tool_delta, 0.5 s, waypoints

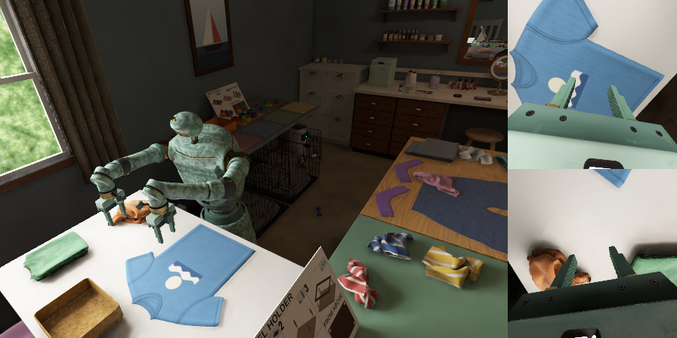R -639 791 1034, 0 100 0, -44 0 -90, 60. L -393 790 912, 0 100 0, 45 0 89, 60. Base. Camera 920, -3 49 87, 100 6 0

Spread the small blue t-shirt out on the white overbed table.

R501501500500500500500 L499500501500500500500 B516544487
